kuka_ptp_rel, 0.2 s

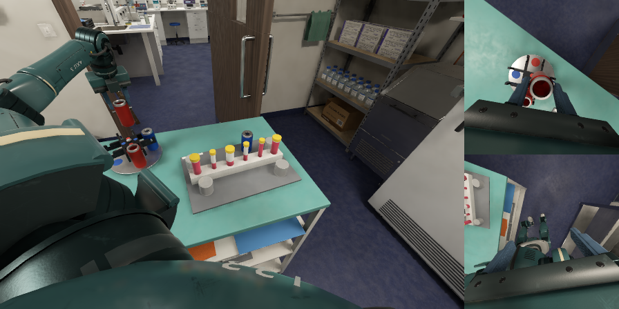R joints 162 34 -115 91 -32 110 -126, 310 -168 555, 0 0 -100, 0 -100 0, 110. L joints 111 99 -97 67 -110 91 -134, 270 770 236, 4 26 -96, 99 -17 0, 48. Torso joints 476. Base. Head 42 43. Camera 91 56 549, 54 49 -68, 67 -74 0

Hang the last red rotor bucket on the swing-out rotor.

L: PTP_REL {A1 -2.37, A2 -3.23, A3 -1.91, A4 -11.78, A5 2.96, A6 -5.44, A7 -6.83}
L: GRIP(36.2)
